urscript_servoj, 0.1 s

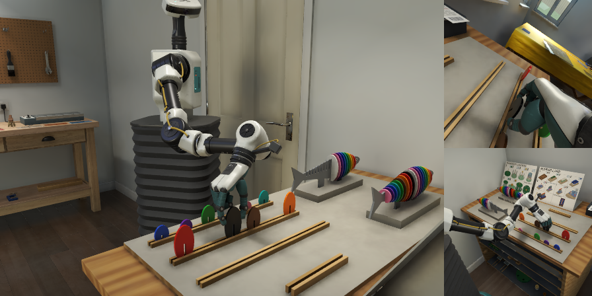R joints 24 41 65 -2 -98 109, 382 -666 75, 11 -11 -99, -59 -81 2, 30, tips 15 15 124, 15 77 126, 6 44 70, -10 40 62, -21 39 57. Torso joints 414. Base. Camera 565 -1468 439, -25 94 -22, 97 25 -1
servoj([0.4140, 0.7211, 1.1326, -0.0314, -1.7135, 1.8958])
rq_move(175)
set_thumb([0.015, 0.015, 0.124])
set_index([0.015, 0.077, 0.126])
set_middle([0.006, 0.044, 0.070])
set_ring([-0.010, 0.040, 0.062])
set_little([-0.021, 0.039, 0.057])
set_torso([0.414])
set_base([0.000, 0.000, 0.0000])

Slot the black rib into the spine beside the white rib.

servoj([0.4199, 0.7347, 1.1614, -0.0216, -1.7467, 1.8853])
rq_move(213)
set_thumb([0.015, 0.027, 0.123])
set_index([0.016, 0.066, 0.123])
set_middle([0.006, 0.044, 0.067])
set_ring([-0.010, 0.040, 0.059])
set_little([-0.020, 0.039, 0.055])
set_base([0.000, 0.000, 0.0001])
